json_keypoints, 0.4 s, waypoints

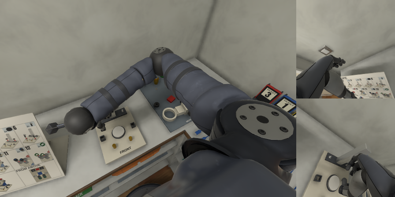R 447 -93 139, -8 -15 -99, 88 -48 0, 13, tips 17 27 107, 18 66 108, 6 43 74, -10 40 66, -21 39 60. L 550 200 443, 0 0 -100, -100 0 0, 96, tips 15 12 123, 21 -106 124, 4 -106 125, -13 -107 122, -28 -104 102. Base. Head -40 50. Camera 109 -49 644, 49 -41 -77, -64 -76 0
{"right": {"points": [455.9, -75.5, 257.6, 432.2, -85.6, 139.2, 461.0, -101.2, 139.3], "thumb": [17.3, 27.2, 106.7], "index": [17.5, 66.4, 107.7], "middle": [6.1, 43.4, 73.8], "ring": [-9.8, 39.9, 66.2], "little": [-21.5, 39.4, 59.6]}, "left": {"points": [550.3, 200.5, 563.3, 492.2, 200.4, 443.3, 608.2, 200.5, 443.2], "thumb": [15.1, 12.0, 123.1], "index": [21.1, -105.7, 124.2], "middle": [4.0, -106.2, 125.3], "ring": [-12.5, -106.9, 121.6], "little": [-28.1, -104.4, 102.2]}, "base": [0.0, 0.0, 0.000], "head": [-0.701, 0.880]}

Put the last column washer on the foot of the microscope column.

{"right": {"points": [463.1, -141.0, 253.5, 441.9, -135.7, 134.3, 461.5, -162.3, 134.3], "index": [17.5, 66.1, 107.7], "middle": [6.1, 43.5, 73.4], "ring": [-9.8, 39.8, 66.2], "little": [-20.8, 39.4, 59.0]}, "left": {"points": [550.2, 200.0, 563.3, 492.1, 200.0, 443.3, 608.1, 200.1, 443.2]}, "head": [-0.700, 0.877]}
